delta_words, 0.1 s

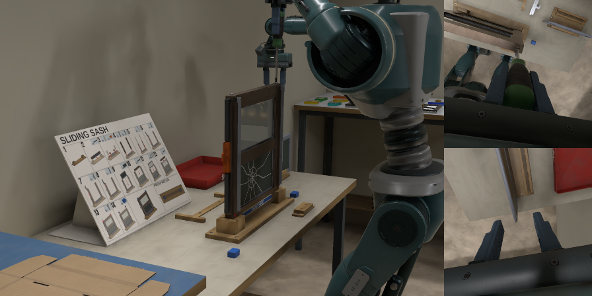R 180 243 2069, 2 100 0, -90 1 43, 44. L 159 40 1764, -2 100 0, 39 1 92, 29. Base. Camera 558, 0 21 98, 100 0 0

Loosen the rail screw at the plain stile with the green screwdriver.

R right 0 L right 1 down 2 ccw 31 tipright 1 close 29 B500500500
